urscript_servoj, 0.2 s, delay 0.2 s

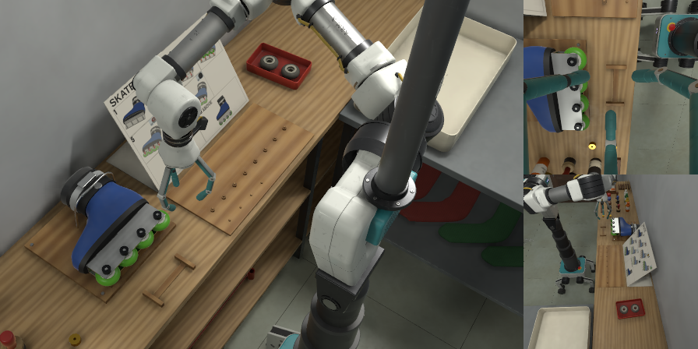R joints 111 20 -113 106 -75 70 109, 407 27 246, 1 0 -100, -87 49 -1, 60, tips 0 -36 199, 31 18 199, -31 18 199. Torso joints 440. Base. Camera -178 689 1487, 30 -52 -80, -84 -55 4
servoj([1.9427, 0.3548, -1.9752, 1.8537, -1.3117, 1.2272, 1.9016])
rq_move(168)
set_thumb([0.000, -0.036, 0.199])
set_index([0.031, 0.018, 0.199])
set_middle([-0.031, 0.018, 0.199])
set_torso([0.440])
set_base([0.000, 0.000, 0.0000])

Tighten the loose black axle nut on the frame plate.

servoj([1.9435, 0.3550, -1.9727, 1.8512, -1.3044, 1.2326, 1.8978])
set_middle([-0.032, 0.018, 0.199])
set_base([0.000, 0.000, 0.0001])
